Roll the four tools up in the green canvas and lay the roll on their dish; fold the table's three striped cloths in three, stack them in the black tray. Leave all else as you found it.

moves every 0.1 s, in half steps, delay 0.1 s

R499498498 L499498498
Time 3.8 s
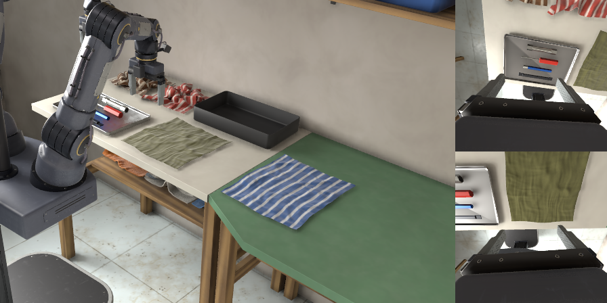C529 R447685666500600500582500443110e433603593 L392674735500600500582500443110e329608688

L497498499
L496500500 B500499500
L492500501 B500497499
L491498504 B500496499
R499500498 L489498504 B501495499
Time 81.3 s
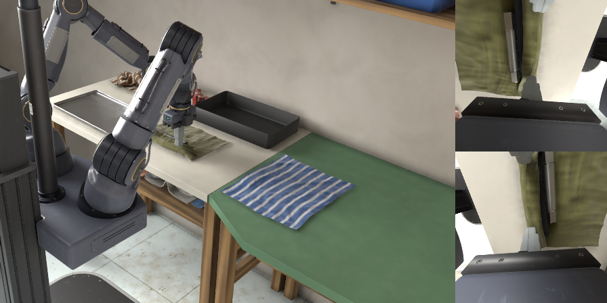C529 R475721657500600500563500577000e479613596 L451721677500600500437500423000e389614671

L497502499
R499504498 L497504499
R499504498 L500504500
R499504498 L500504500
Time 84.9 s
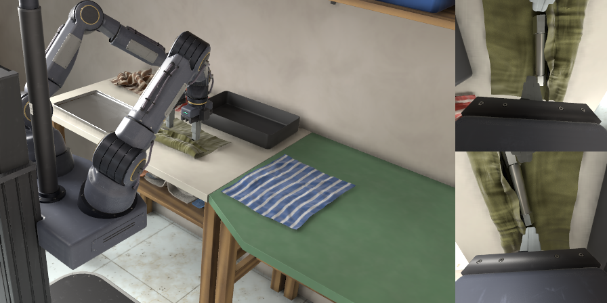C529 R489723673500600500563500578000e484622607 L464723693500600500437500423000e398624678

hold
hold
R505492496 L500492496500500500515
R512486493 L503484490500500500540
R522484491 L503480481
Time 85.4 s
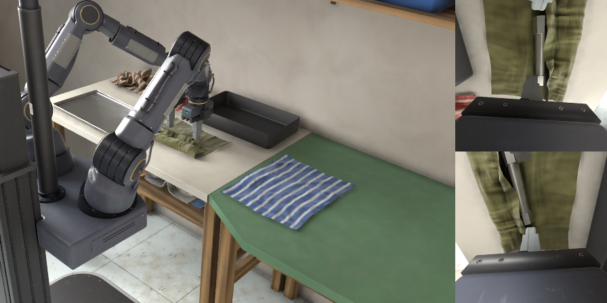C529 R489722673501600500563500578000e484623606 L464722693500600500437500423000e398624678

R532484489501502502510 L506482476502500499540
R541486490501502502509 L508486471502500499540
R546490492500500500512 L511488468500500500540
R548494496 L512492465500500500539
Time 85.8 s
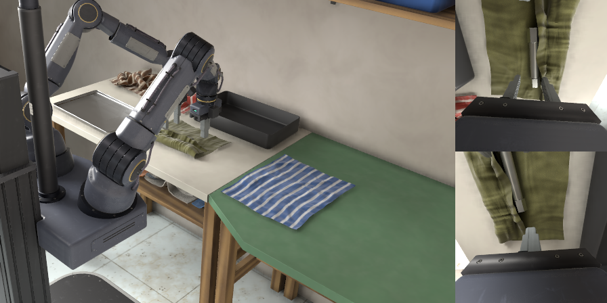C529 R497719671500600500563500577000e486622603 L466719688500600501437500422052e398622675

R549494498500500500514 L514494464500500500540
R550496501 L514496464500500500528
R549498504500500500503 L514498464500500500516
R542500509 L511502468
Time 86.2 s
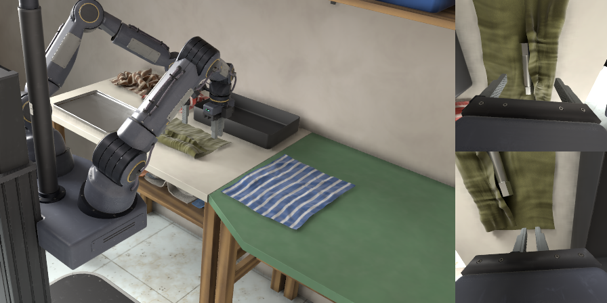C529 R508719671499600500563501577020e490625603 L469718681500600500437500422104e400621672

R537504511501500497503 L508506471
R530504511 L506510476
R523504510 L505510481
R516504509500500500500 L503508486
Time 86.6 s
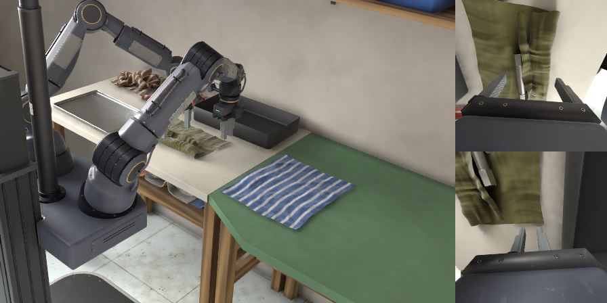C529 R515719674500600500563500578023e493628605 L471720675500600501437500422104e403621670

R511502506 L501506491500500500503
L500502496
hold
hold
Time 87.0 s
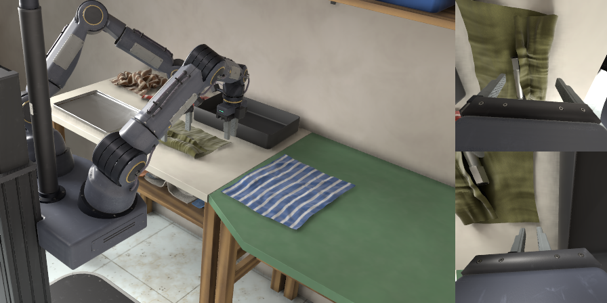C529 R518720675500600500563500577023e494631606 L471721673500600501437500422107e404621670

L497498499
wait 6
R498498501
hold
hold
hold
L497508499497500499500
L497516499497500499497
L497522499
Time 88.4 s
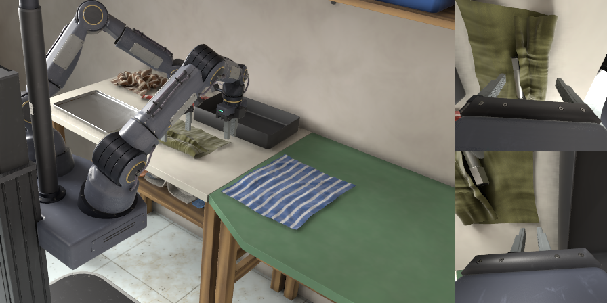C529 R517720675500600500563500578023e494631606 L471721673500600500437500422107e404621670

L497524499
L497522499
L499516498500500500491
L499510498
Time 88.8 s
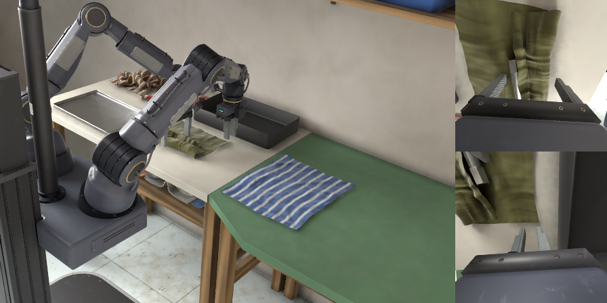C529 R517720675500600500563500578023e494631606 L471726673500600499437500422104e406623671

hold
hold
L498500501500500500495
L497500499
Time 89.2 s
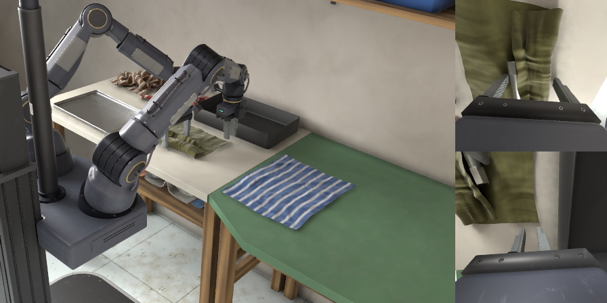C529 R517720675500600500563500578023e494631606 L471728673500600499437499422095e407624671

hold
L499498498502500499495
L499498498
L497498499500500500495
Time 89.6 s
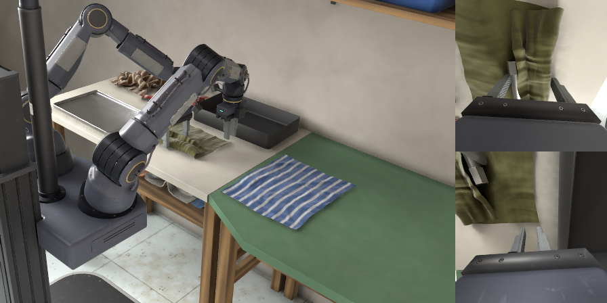C529 R517720675500600500563500578023e494631606 L471728673500600500437500422085e407624671

L497498497
L497498497500500500496
hold
L497500497500500500496
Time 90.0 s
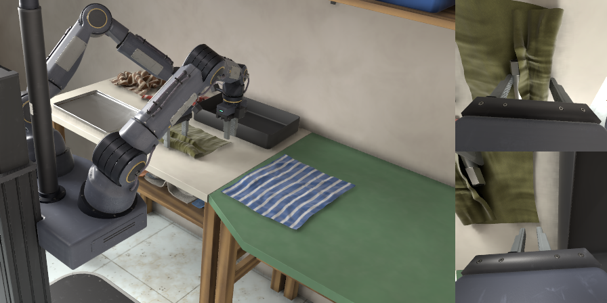C529 R517720675500600500563500578023e494631606 L471728673500600500437500422077e407624671

hold
L497498497500500500495
L497498497
hold
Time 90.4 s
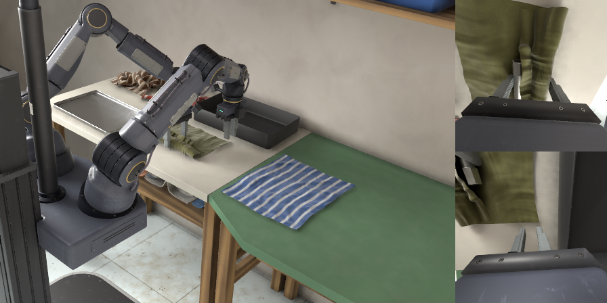C529 R517720675500600500563500578023e494631606 L471728673500600500437500422068e407624671

hold
hold
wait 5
L495498498
hold
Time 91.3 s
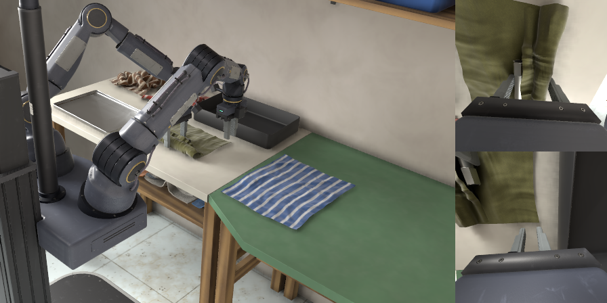C529 R517720675500600500563500578023e494631606 L471728672500600500437500422069e407624671

hold
hold
L500498500503502497497
L500498500506502493494
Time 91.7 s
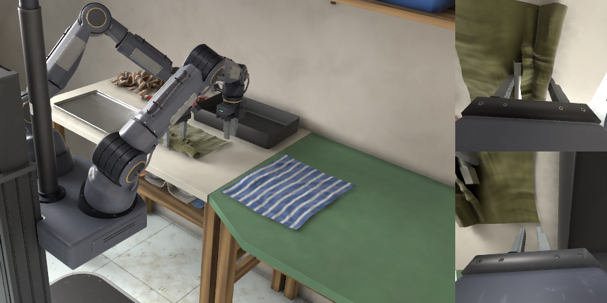C529 R517720675500600500563500578023e494631606 L470728672500600500437500422069e406623671

L499496498508500493500
L496496495509500494495
L496496495509500494500
L496496495506500493500
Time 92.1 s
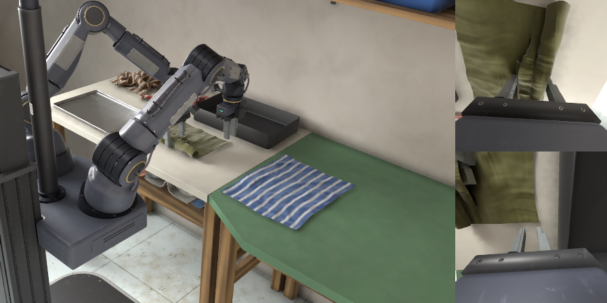C529 R517720675500600500563500578023e494631606 L470728672504600505437506423058e405621669

hold
L497498499502500499500
hold
hold
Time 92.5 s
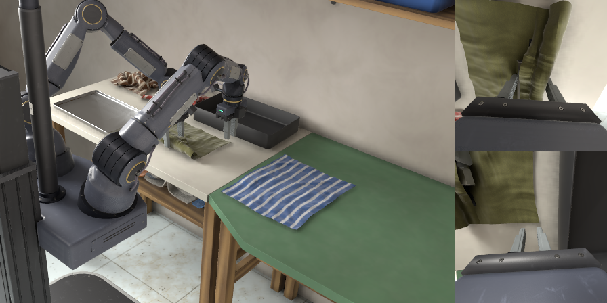C529 R517720675500600500563500578023e494631606 L470727672507599508437510423058e404619667

hold
L498500501496500501497
L500500500493498505494
L501498502494498507500
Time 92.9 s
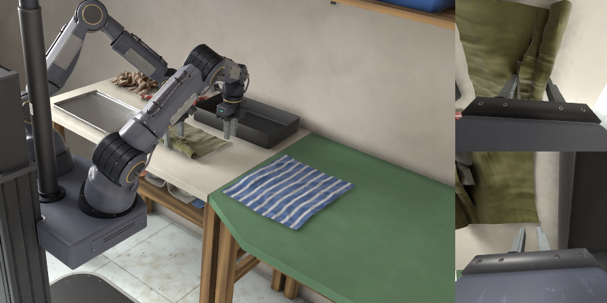C529 R517720675500600500563500578023e494631606 L470727672506600507437509423058e404620667

L501498502494500507500
hold
L500498500498500501500
L497498499
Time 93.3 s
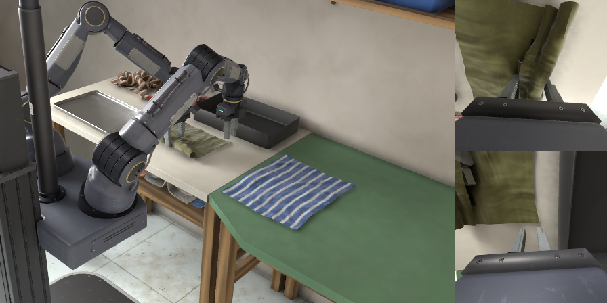C529 R517720675500600500563500578023e494631606 L470727672502600503437504423052e406622669

hold
hold
hold
hold
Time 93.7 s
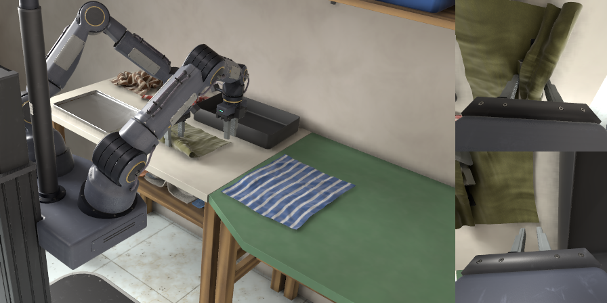C529 R517720675500600500563500578023e494631606 L470727672502600503437503422052e405622669

hold
hold
hold
hold
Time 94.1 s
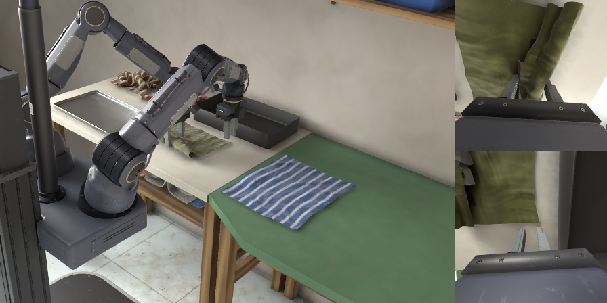C529 R517720675500600500563500578023e494631606 L470727672502600503437503422052e405622669

hold
hold
L499500498500500500518
L499500498496500501500
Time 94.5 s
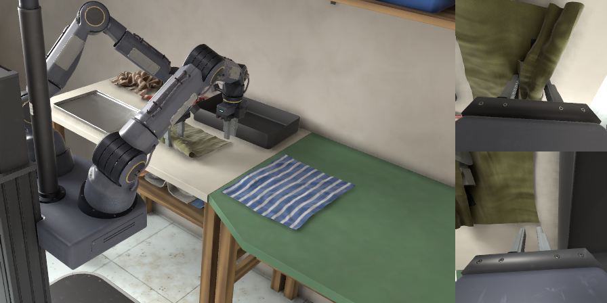C529 R517720675500600500563500578023e494631606 L470727672502600503437503422052e405622669

L497498497495500504538
L494498496
L493500494498500501540
L495500493500500500538
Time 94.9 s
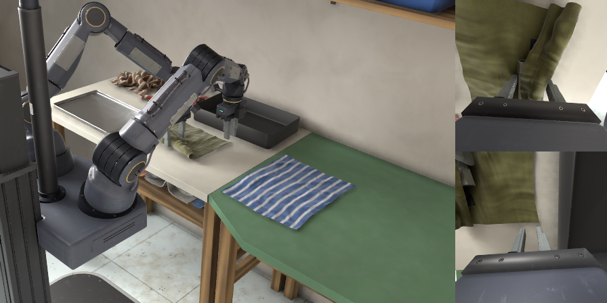C529 R517720675500600500563500578023e494631606 L470727672500600500437500422066e406623670

L497498493
L502498488
L509498486
L515498483
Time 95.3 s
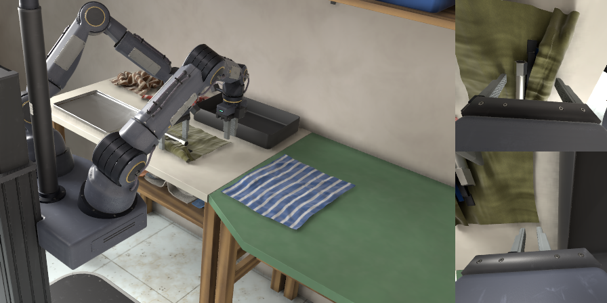C529 R517720675500600500563500578023e494631606 L469727670500600500437500422104e406622669

L519498482
L519500482
L519500484
L514500488
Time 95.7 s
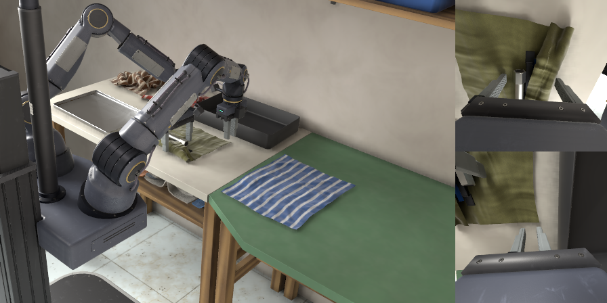C529 R517720675500600500563500578023e494631606 L473727667500600500437500422104e409623668

L510500492
hold
hold
hold
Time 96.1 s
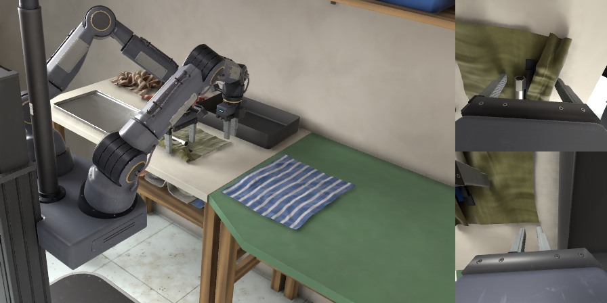C529 R517720675500600500563500578023e494631606 L476728665500600500437500422104e411624667

L497500499500500500492
L497500499500500500484
hold
L499500498
hold
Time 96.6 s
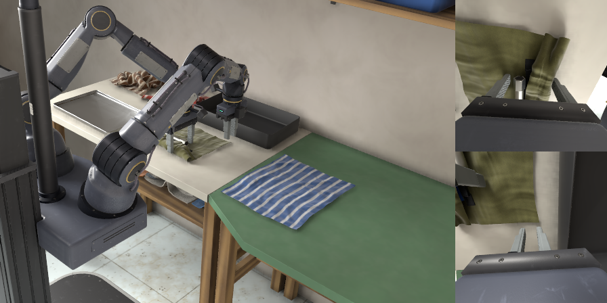C529 R517720675500600500563500578023e494631606 L476728665500600500437500422088e411624667

L500500500500500500494
hold
hold
L497498499499500498495
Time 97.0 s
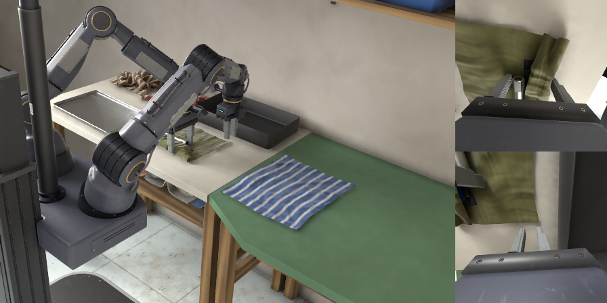C529 R517720675500600500563500578023e494631606 L476728665500600500437500422082e411625667

L498498501
hold
hold
L499500498500500500496
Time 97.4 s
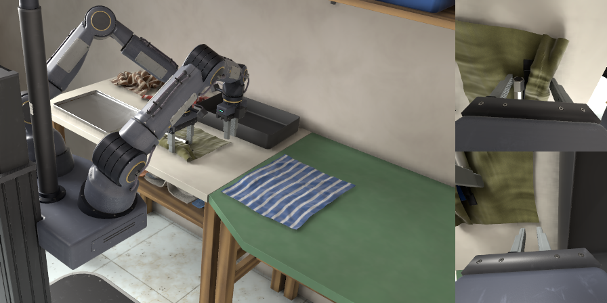C529 R517720675500600500563500578023e494631606 L476728665501600500437500422078e411624667

hold
L500500500500500500495
hold
hold
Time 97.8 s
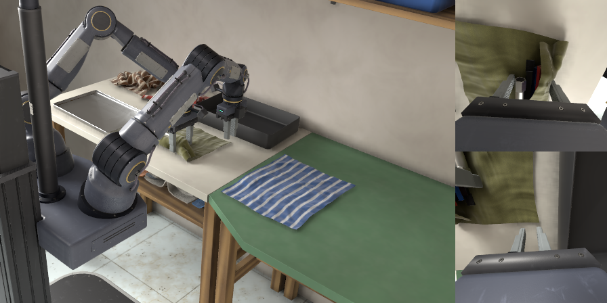C529 R517720675500600500563500578023e494631606 L476728665500600500437500422070e411625667

hold
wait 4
L497484499501502502518
R497500499500500500503 L496470500
L496454501
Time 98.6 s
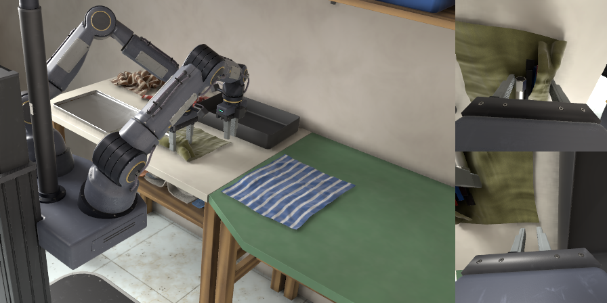C529 R518720675500600500563500578023e494631606 L476726665500600500436500423070e411624667

R497500499500500500505 L495448509
R494502502 L491462532
R491504506 L486480557500500500476
R490504506 L483494571
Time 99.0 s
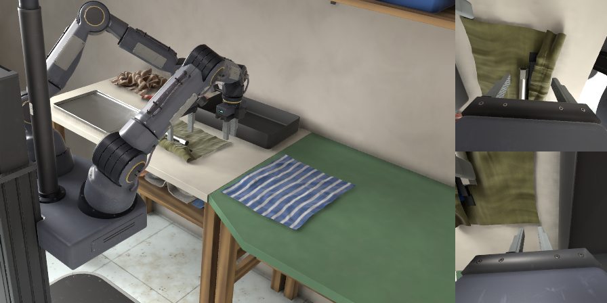C529 R517721675500600500563500578028e494631607 L475718670500600500436500423088e407621667

R490502506 L486496572500500500466
R489502504 L488496572
R490504506500500500503 L488498572502500499460
R488506507 L488500572502500499468
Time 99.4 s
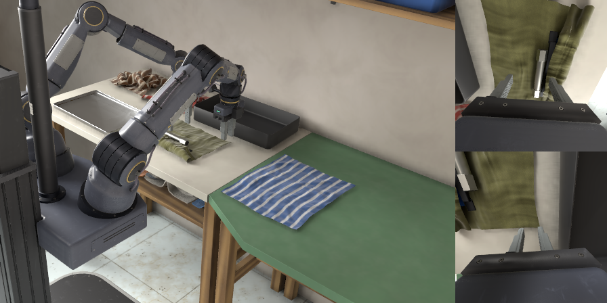C529 R515722677500600500563500577028e493631608 L472717685500600500436500423070e403623673

R486506508 L490500571500500500476
R486508508 L491508568
R487510510 L494516565500500500496
R487512510 L495524558
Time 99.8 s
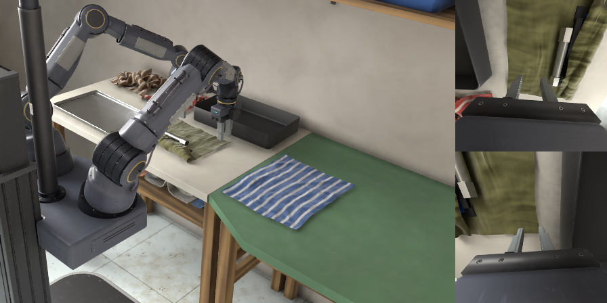C529 R512724679500600500563500578031e492632610 L471719700500600500436499423034e402627678

R487512510 L497530551502500499497
R488510507 L499528539
R490506506 L499522530
R493504503 L499516520
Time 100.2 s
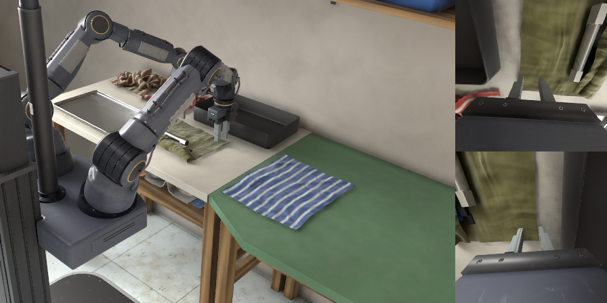C529 R510726681500600500563500578031e492634612 L470724711500600500436500423031e404633683

R494504502 L499512513
L500506506
hold
hold
